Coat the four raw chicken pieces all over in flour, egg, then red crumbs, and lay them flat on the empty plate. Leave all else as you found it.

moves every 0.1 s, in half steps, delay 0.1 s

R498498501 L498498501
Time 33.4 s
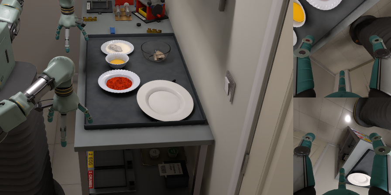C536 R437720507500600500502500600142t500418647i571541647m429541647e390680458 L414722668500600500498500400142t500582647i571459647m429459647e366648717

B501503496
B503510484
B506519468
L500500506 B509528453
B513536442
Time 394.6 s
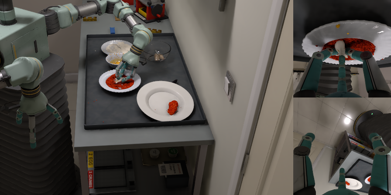C536 R411721505500600500495500600142t500418647i571541647m429541647e345677483 L475768662459588475584526453015t500517647i514488647m489493645e457695729

L502476493571446430500
L503484484578450430500e582448392
L499494477582462430500e610446338
L492500471585476432500e621452282
L483506463584488436500
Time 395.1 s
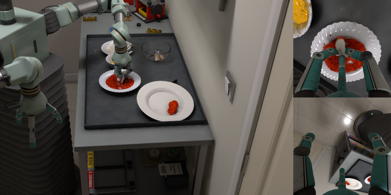C536 R410721505500600500495500600142t500418647i571541647m429541647e345677483 L477765662507598517599494491015t500517647i514489647m490494645e464688719

L478508459580496442500
L475504456565498455500
L473498458546500468500
L478494465526500483500
L482494477512500492500
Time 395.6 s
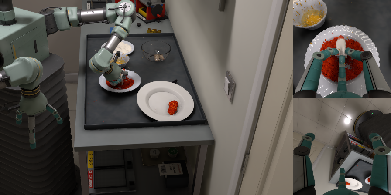C536 R410721505500600500495500600142t500418647i571541647m429541647e345677483 L474766656537569562592464485014t500516647i514489647m490494645e480685670

L487488485t500498498i498504498m498499500
L490480489t500505499i504501499m492496501
L493480492t500510500i509498500m487493502
Lt500509500i509498500m488493502
L498492501t500507500i507498500
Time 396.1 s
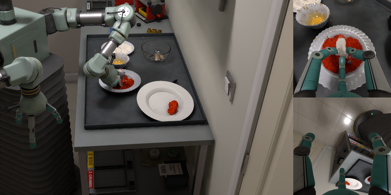C536 R410721505500600500495500600142t500418647i571541647m429541647e345677483 L471763652540564566591461483026t500522647i518488647m484491646e480684661

Lt500503499i503499499
Lt500501500
L499498503t500499500
hold
hold
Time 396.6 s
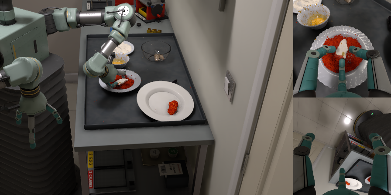C536 R410721505500600500495500600142t500418647i571541647m429541647e345677483 L471762651540564566591462483039t500528647i524487646m476486647e480684661

L501498502
hold
hold
hold
hold
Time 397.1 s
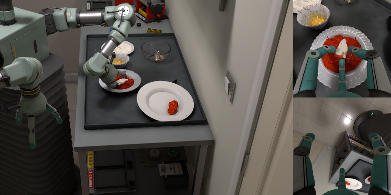C536 R410721505500600500495500600142t500418647i571541647m429541647e345677483 L472762651540564566591462483039t500527647i524486646m476486647e480684661

hold
hold
L494492496
L492482490498500501500t500504500i503498500m497498499
L489464485489500506500t500510500i508495500m492495499
